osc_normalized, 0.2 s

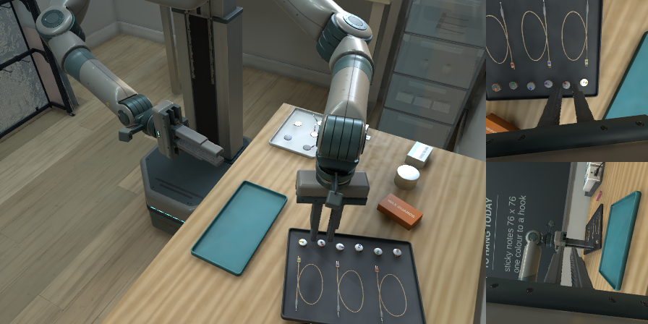R 577 467 146, 17 99 0, 0 0 -100, 15. L 574 720 28, 0 0 -100, 44 -90 0, 23. Camera 1120 831 721, -65 -36 -67, -48 88 0

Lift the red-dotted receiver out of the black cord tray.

[0.000, 0.000, 0.000, 0.000, 0.000, 0.000, 0.76, 0.002, 0.006, -0.030, 0.000, 0.000, 0.000, 0.64]
